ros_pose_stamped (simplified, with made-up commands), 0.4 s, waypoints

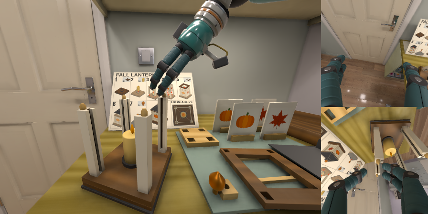R 476 -3 201, 16 59 -79, -96 28 1, 34, tips 0 -26 145, 12 25 147, -12 25 147. L 318 472 316, 75 15 -64, 21 -98 1, 126, tips 0 75 145, 12 -74 147, -12 -74 147. Base. Head 0 14. Camera 201 0 215, 97 0 -24, 0 -100 0
right_pose: {position: {x: 0.4756, y: -0.0033, z: 0.2007}, orientation: {x: -0.568, y: 0.758, z: 0.197, w: 0.253}}
right_gripper: {position: 0.0335}
right_thumb: {thumb_x: 0.0000, thumb_y: -0.0258, thumb_z: 0.1454}
right_index: {index_x: 0.0115, index_y: 0.0246, index_z: 0.1468}
right_middle: {middle_x: -0.0115, middle_y: 0.0249, middle_z: 0.1466}
left_pose: {position: {x: 0.3185, y: 0.4722, z: 0.3161}, orientation: {x: -0.900, y: -0.097, z: -0.423, w: 0.040}}
left_gripper: {position: 0.1261}
left_thumb: {thumb_x: 0.0000, thumb_y: 0.0751, thumb_z: 0.1454}
left_index: {index_x: 0.0115, index_y: -0.0741, index_z: 0.1465}
left_middle: {middle_x: -0.0115, middle_y: -0.0741, middle_z: 0.1465}
base: {forward: 0.0000, left: 0.0000, turn_left: 0.000}
head: {pan: -0.001, tilt: 0.245}

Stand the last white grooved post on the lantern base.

right_pose: {position: {x: 0.4808, y: -0.0001, z: 0.1996}, orientation: {x: -0.568, y: 0.757, z: 0.197, w: 0.254}}
right_gripper: {position: 0.0338}
right_thumb: {thumb_x: 0.0000, thumb_y: -0.0257, thumb_z: 0.1453}
right_index: {index_x: 0.0115, index_y: 0.0248, index_z: 0.1467}
right_middle: {middle_x: -0.0115, middle_y: 0.0245, middle_z: 0.1465}
left_pose: {position: {x: 0.3182, y: 0.4720, z: 0.3163}, orientation: {x: -0.900, y: -0.097, z: -0.423, w: 0.040}}
base: {forward: -0.0002, left: 0.0002, turn_left: 0.000}
